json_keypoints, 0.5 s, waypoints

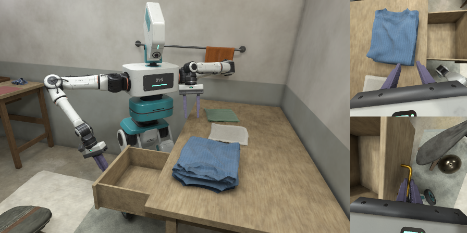R 275 -385 692, 31 31 -90, -64 -63 -44, 10. L 414 57 986, 33 -13 -94, -57 -82 -8, 54. Base. Camera 1291 -625 1432, -77 51 -38, 54 84 3
{"right": {"points": [237.4, -422.2, 799.4, 284.2, -375.8, 698.0, 265.2, -394.7, 685.0]}, "left": {"points": [375.0, 73.0, 1098.1, 393.0, 26.7, 982.7, 435.4, 87.4, 988.9]}, "base": [0.0, 0.0, 0.000]}

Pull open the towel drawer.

{"right": {"points": [234.8, -425.5, 800.6, 287.6, -374.0, 702.5, 253.8, -406.7, 680.8]}, "left": {"points": [374.2, 72.7, 1098.5, 392.3, 26.5, 983.1, 434.8, 87.2, 989.4]}, "base": [-0.1, 0.0, 0.000]}
